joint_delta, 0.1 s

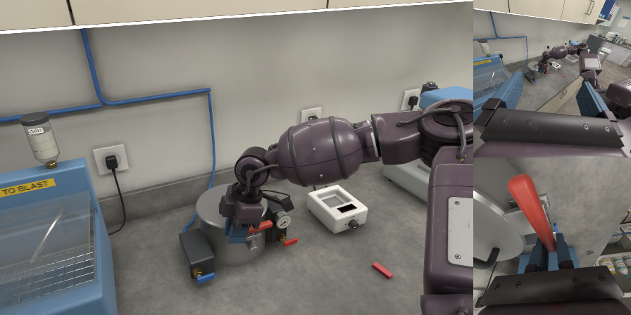R joints 54 115 -58 109 -62 57 145, 497 -526 158, 21 19 -96, -66 75 0, 17. L joints 81 44 -2 115 -67 65 2, 459 76 565, -4 -100 -7, -100 4 -1, 94. Torso joints 218. Camera 272 -30 654, 35 -81 -48, -92 -38 -3

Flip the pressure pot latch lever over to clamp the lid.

R499501499502494490506533 L501501501501500500502500
